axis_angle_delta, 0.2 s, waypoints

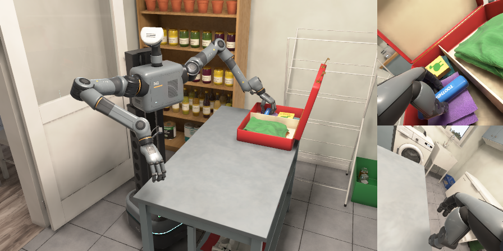R 563 -384 933, 0 0 -100, 98 -19 0, 57, tips 17 10 124, 27 83 125, 6 83 125, -16 83 121. L 366 668 851, 0 -1 -100, -91 -41 0, 26, tips 17 -26 123, 25 -68 125, 6 -68 124, -14 -67 121. Base. Camera 1565 -1035 1748, -69 58 -44, 65 76 -2

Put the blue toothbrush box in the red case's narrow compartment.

right position: -0.1 0.0 -0.5; gripper: 5.7; thumb: 0.0 0.0 0.0; index: 0.0 0.0 0.0; middle: 0.0 0.0 0.0; ring: 0.0 0.0 0.0
left position: 0.0 0.0 -0.4; rotation: 0.68 0.30 -0.67 0.1; gripper: 1.1; thumb: 0.1 -1.0 -0.2; index: 0.0 0.7 -0.1; middle: 0.0 0.1 0.0; ring: 0.0 0.2 -0.1
base: 0.0 0.0 0.0
